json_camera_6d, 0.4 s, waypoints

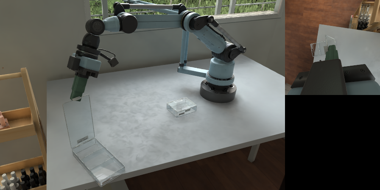R -200 5 743, -29 95 10, -64 -27 72, 0. Camera 575, 0 -86 -51
{"arm": {"position": [-0.200, 0.005, 0.743], "rotation": [-0.717, -0.142, -0.682, -0.635, -0.268, 0.724], "gripper": 0.000}}

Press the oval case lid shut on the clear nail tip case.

{"arm": {"position": [-0.123, 0.089, 0.684], "rotation": [-0.719, -0.044, -0.693, -0.641, -0.344, 0.686], "gripper": 0.000}}
